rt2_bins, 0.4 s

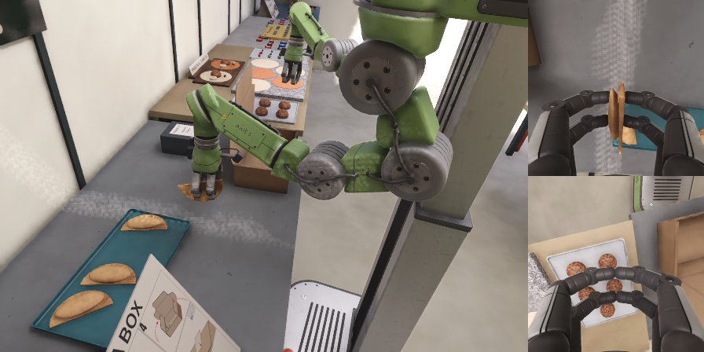R 403 -545 193, 0 14 -99, 2 99 14, 0, tips 19 -7 130, 18 6 131, -18 6 130, -18 -7 130. L 438 125 113, 1 0 -100, -22 97 0, 12, tips 19 15 130, 18 -13 130, -18 -16 130, -18 15 130. Base. Camera 95 776 697, 23 -78 -58, -94 -32 7

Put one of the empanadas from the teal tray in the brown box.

0 128 128 128 128 128 128 255 128 128 128 128 128 128 128 128 128 128 128 128 73 75 139 128 127 122 255 128 128 128 128 128 128 128 128 128 128 128 128 128 128 128
